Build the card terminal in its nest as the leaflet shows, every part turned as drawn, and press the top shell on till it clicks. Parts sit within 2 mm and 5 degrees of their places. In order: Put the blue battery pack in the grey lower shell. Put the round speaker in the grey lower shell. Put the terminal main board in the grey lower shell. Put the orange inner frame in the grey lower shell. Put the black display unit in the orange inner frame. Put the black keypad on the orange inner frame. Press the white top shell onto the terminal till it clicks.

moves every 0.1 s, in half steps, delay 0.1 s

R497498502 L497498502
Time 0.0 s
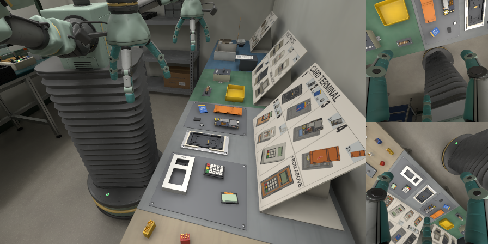C536 R471548354500600500501500600142t500418647i571541647m429541647e411504321 L510550451500600500500500400142t500582647i571459647m429459647e494505518

B501497498
B504489492
R497498500 B509477483
B513464475
B516454468
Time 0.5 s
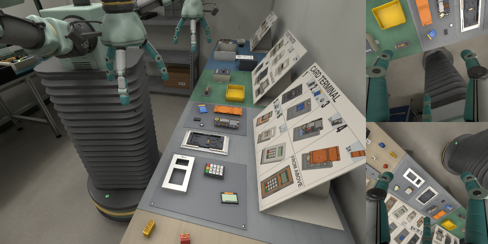C536 R469548345500600500505500600142t500418647i571541647m429541647e408505313 L511549441500600500496500400142t500582647i571459647m429459647e499505506

B519446462
B521441458
B521439457
B520441458
B519444461
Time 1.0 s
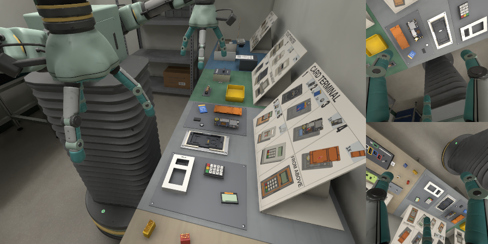C536 R462549305500600501518499598142t500418647i571541647m429541647e396505284 L517550394500600501482501402142t500582647i571459647m429459647e513505463

B517451465
B514459471
B511470478
B507482488
hold
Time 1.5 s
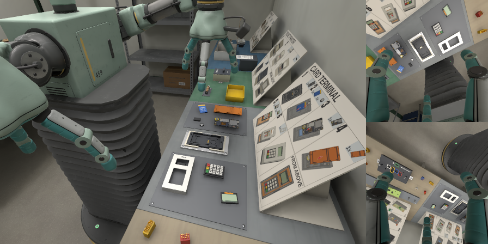C536 R453549281500600501527499596142t500418647i571541647m429541647e386504267 L516550364500600501473501404142t500582647i571459647m429459647e519505435

hold
hold
hold
hold
hold
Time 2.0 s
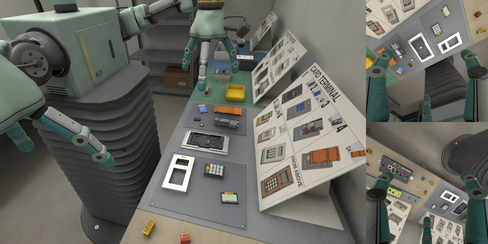C536 R453548283500600500527500596142t500418647i571541647m429541647e386505266 L516550366500600500474500404142t500582647i571459647m429459647e519505434

hold
hold
hold
hold
R497500500
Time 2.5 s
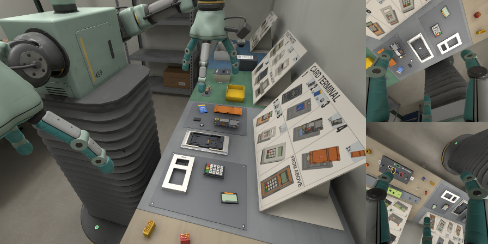C536 R453548282500600500527500596142t500418647i571541647m429541647e386504266 L516550366500600500474500404142t500582647i571459647m429459647e519505434

R497506495503498500500
R495512493504496498500
R493520492505492497500
R493526492507490495500e489536491 L497498503
R493536492509486495500e488544490
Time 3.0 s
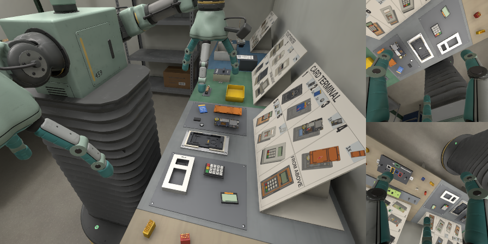C536 R453551281501600503524497597142t500418647i571541647m429541647e385509265 L516550365500600501473500404142t500582647i571459647m429459647e519505434

R495544491511482496500
R499554492512476494500
R505562497513472493500
R512570504515466491500
R520574513515460491500e518586484
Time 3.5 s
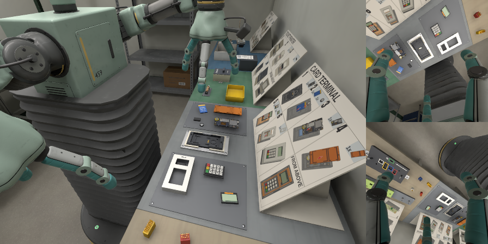C536 R453561280504599512510488599142t500418647i571541647m429541647e384520263 L516550365500600500473500404142t500582647i571459647m429459647e519505434

R529576521513456490500e530588485
R537578530513450490500e544592487 Le498502496
R547578540512444489500e555592485
R558574549510438488500e568586488
R568568559506432487500e584576491
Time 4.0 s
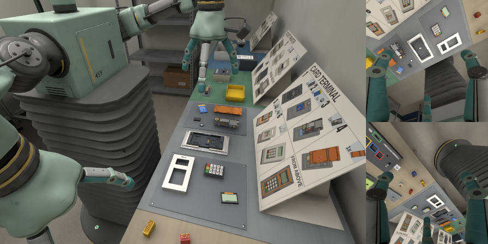C536 R461576285505597522478480595142t500418647i571541647m429541647e391536260 L516550365500600500473500404142t500582647i571459647m429459647e519505434

R573560566503430487500e601568496
R576550571500426487500e608556500
R576542574496424486500e613538503
R576534574493424487500e615524507
R573524572490426487500e612510511
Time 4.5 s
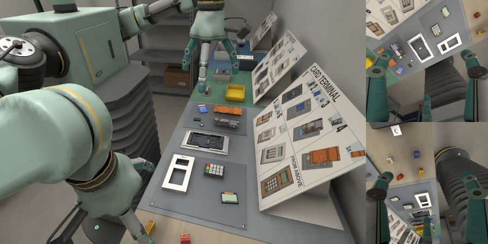C536 R475586297502597524435483574142t500418647i571541647m429541647e409546260 L516550365500600501474500404142t500582647i571459647m429459647e519505434

R567516569486428489500e614494515
R562510563483430489500e607484517
R556506555482434491500e602476520
R551502549479438491500e593470521
R544498541479446494500e583468521
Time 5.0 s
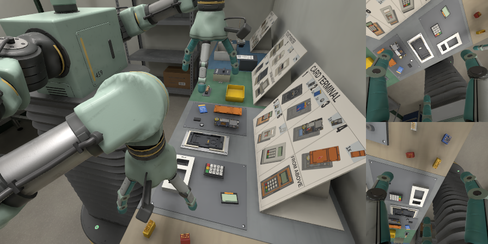C536 R487589307499599514409493540142t500418647i571541647m429541647e428544262 L516550365500600501473500404142t500582647i571459647m429459647e519505434

R536496534479452494500e571466521
R530494527483458496500e557470518
R522492520484466497500e549466516
R519494515487474497500
R512496510491482498500
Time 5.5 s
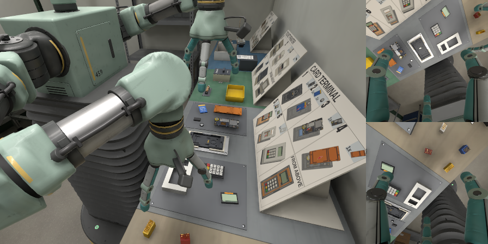C536 R492589312499600503401499515142t500418647i571541647m429541647e439538266 L516550365500600501474500404142t500582647i571459647m429459647e518505434

R508492506494488498500
hold
hold
hold
hold
hold
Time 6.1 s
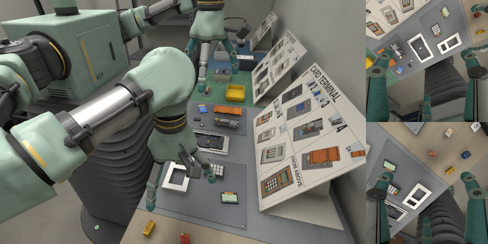C536 R494588312500600500400500510142t500418647i571541647m429541647e441536266 L516550365500600501473500404142t500582647i571459647m429459647e518506434

hold
R496496505
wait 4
L498500509500496500500t500492500i493504500m507504500
L501504518500490500500t500488500i489506500m511506500
L500512538500476500500t500489500i490506500m510506500
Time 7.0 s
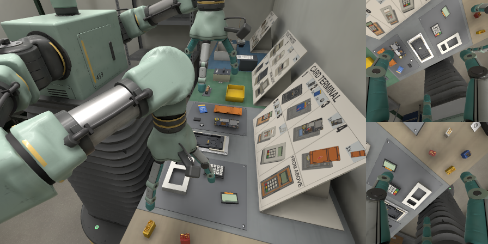C536 R493588312500600500400500510142t500418647i571541647m429541647e441536266 L516550366500600501475501403134t500575647i565463647m435463647e518506434

L502520558500460500500t500491500i491505500m509505500
R499496504 L503530582500436500500t500494500i490506500m510506500
L505538599500414500500t500495500i490506500m510506500
L506540607500398500500t500495500i491505500m509505500
L505542609500390500500t500493500i490506500m510506500e522568594
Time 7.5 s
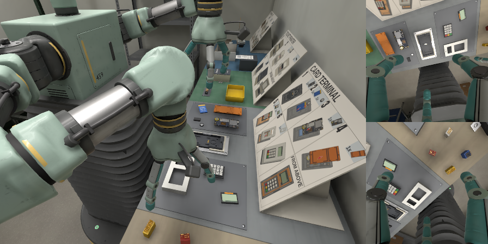C536 R493588313500600500400500510142t500418647i571541647m429541647e441536266 L517556379500600500514500401104t500564647i551471647m449471647e522512448

L504540603500386500500t500492500i490506500m510506500
L504538598500384500500t500492500i490506500m510506500
L505536593500382500500t500492500i490506500m510506500
L504534591500382500500t500492500i490506500m510506500
L503534589500382500500t500491500i489506500m511506500
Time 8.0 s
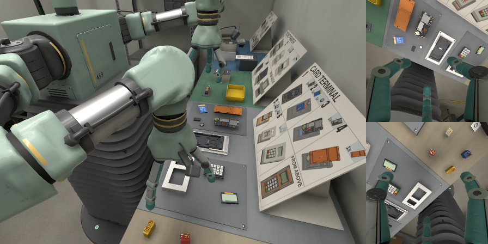C536 R493588313500600500400500510142t500418647i571541647m429541647e441536266 L518563397500600500577500436074t500552647i536479647m464479647e525524464

L504536588500382500500t500490500i495503500m505503500
L504538585500382500500t500488500i495503500m505503500
L503542582502382501500t500488500e484542577
L503544579502382501500t500496499i494504498m506504498e481540577
L504548578502382501500t500486496i480511492m520511492e477540576
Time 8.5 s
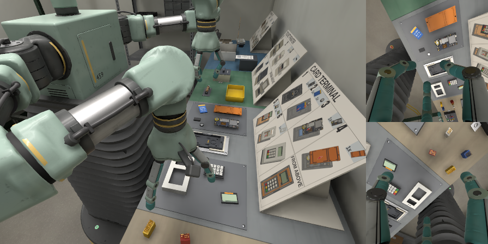C536 R493588313500600500400500510142t500418647i571541647m429541647e441536266 L520570412500600500600500505051t500536647i528484647m472484647e523534479

L503554577500382500500t500495499i495503499m505503499e474544574
L502558574500382500500t500486496i487507495m513507495e471552574
L502568571500382500500t500503502i511494504m489494504e468558572
L502574568500382500500e465560569
L501586562500384500500e463566562
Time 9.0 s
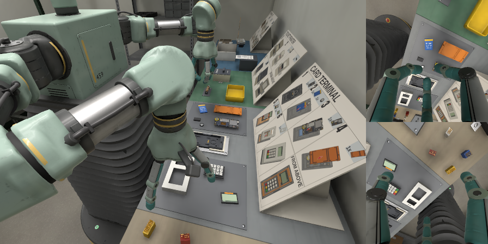C536 R493588313500600500400500510142t500418647i571541647m429541647e441536266 L520582426500600500569500572039t500530646i523487645m477487645e517543493

L502594555500386500500i505497501m495497501e461578556
L501600544500396500500e462580544
L499600533500408500500e465572534
L500586523500430500500e472556521
L498566512500450500500
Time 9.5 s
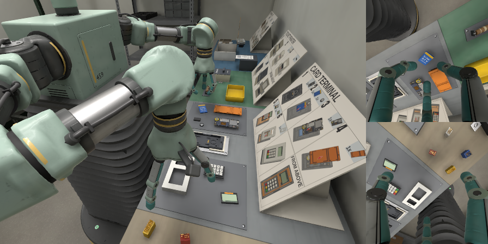C536 R494588313500600500400500510142t500418647i571541647m429541647e441536266 L521600434500600500512500599048t500532647i528484646m472484646e511556501

L498544506
L499528502
hold
L499506502
hold
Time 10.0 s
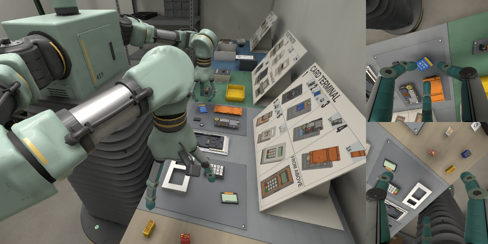C536 R494588313500600500400500510142t500418647i571541647m429541647e441536266 L521606434500600500499500600048t500532647i528484646m472484646e509560502

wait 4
L497496500
hold
hold
L496498499503498500500
L495502496506496499500
L496508492516490500500e525486466
L496514486524484502500e538472446
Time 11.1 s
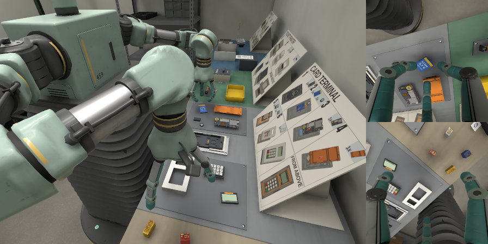C536 R494588313500600500400500510142t500418647i571541647m429541647e441536266 L521606434500600501498499600048t500532647i528484646m472484646e510560501

L497518482536478500500e551460423
L497522482541476500500e553458415
L497524488538478500500e544468420
L498524493530484498500e531478435
L497524500518490499500e517490463
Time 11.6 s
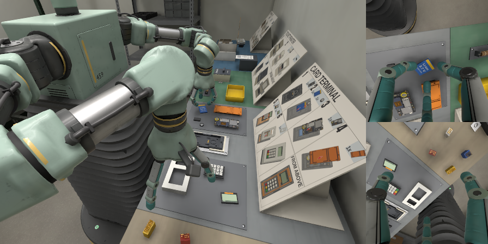C536 R494588313500600500400500510142t500418647i571541647m429541647e441536266 L520610432498597523486477596048t500532647i528484646m472484646e518554488

L496524505e508496481
L497520507e501504496
L498514506
L499508504
hold
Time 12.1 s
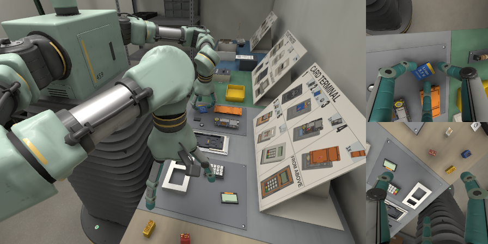C536 R493588313500600500400500510142t500418647i571541647m429541647e441536266 L520614432497596528483472594048t500532647i528484646m472484646e519554486

hold
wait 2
L499500502
L500502500500500497500
hold
L500502500500502497500
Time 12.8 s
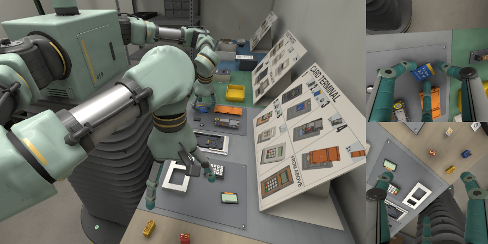C536 R494588313500600500400500510142t500418647i571541647m429541647e441536266 L520615433498596528483472594048t500532647i528484646m472484646e519554486

L499502502500502497500
hold
hold
L499498502
hold
hold
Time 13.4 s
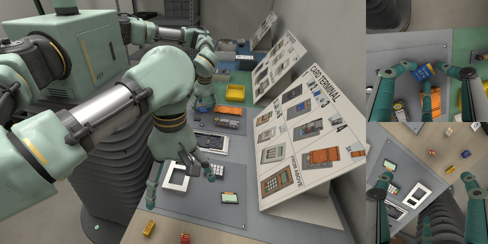C536 R494588313500600500400500510142t500418647i571541647m429541647e441536266 L521616433499596528483472595048t500532647i528484646m472484646e519554486

Lt500491500i493504500m507504500
Lt500488500i490506500m510506500
Lt500488500i490506500m510506500
Lt500488500i489506500m511506500
Lt500493500i496502500m504502500
Lt500499498i495502497m505502497
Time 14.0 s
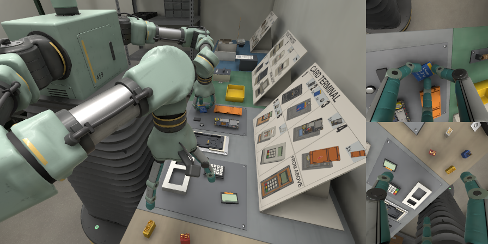C536 R493588313500600500400500510142t500418647i571541647m429541647e441536266 L521616432499596528483472595024t500516647i520490648m480490648e519554486

Lt500499497i491504494m510504494
Lt500497496i488505493m512505493
L499496502t500496498i488504495
L497490500
L498484499t500499500
